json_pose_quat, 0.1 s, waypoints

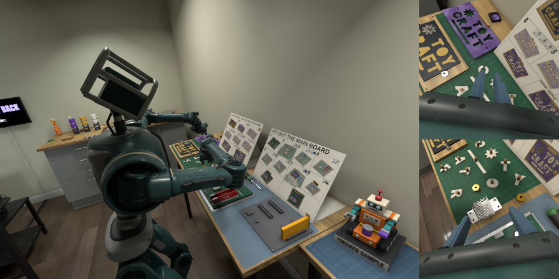R 411 224 125, 19 61 -77, 95 -30 0, 78. L 486 518 193, 45 48 -75, 72 -69 -1, 18. Base. Camera 110 -732 643, 29 89 -36, 92 -36 -13
{"right": {"position": [0.411, 0.224, 0.125], "rotation": [0.201, -0.758, -0.556, -0.274], "gripper": 0.078}, "left": {"position": [0.486, 0.518, 0.193], "rotation": [0.142, -0.861, -0.366, -0.324], "gripper": 0.018}, "base": [0.000, 0.000, 0.000]}

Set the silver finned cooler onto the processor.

{"right": {"position": [0.404, 0.259, 0.115], "rotation": [0.237, -0.686, -0.640, -0.253]}, "left": {"position": [0.489, 0.530, 0.187], "rotation": [0.154, -0.845, -0.398, -0.321]}}
